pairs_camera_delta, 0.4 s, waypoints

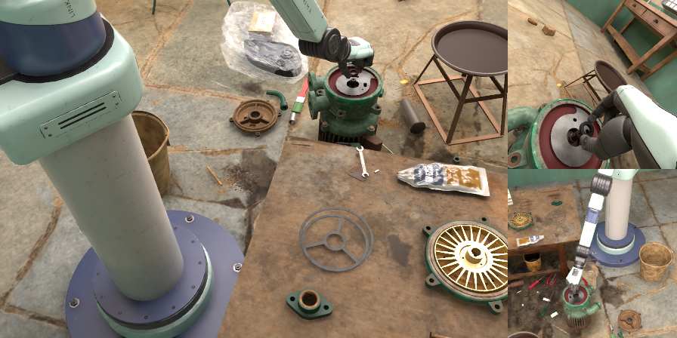R 269 -269 1294, 23 50 83, 72 -66 21, 11, tips 15 28 125, 16 64 125, 6 44 69, -10 41 61, -21 40 56. Camera 1187, -6 -64 -77

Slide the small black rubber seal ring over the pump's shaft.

position x=+1 y=+15 z=+16 rotation rx=+0.1 ry=+0.1 rz=-0.1 grip=-11 thumb thumb_x=+0 thumb_y=+5 thumb_z=-1 index index_x=+0 index_y=-4 index_z=-1 middle middle_x=+0 middle_y=+0 middle_z=+0 ring ring_x=+0 ring_y=-1 ring_z=+1 little little_x=+0 little_y=+0 little_z=+0
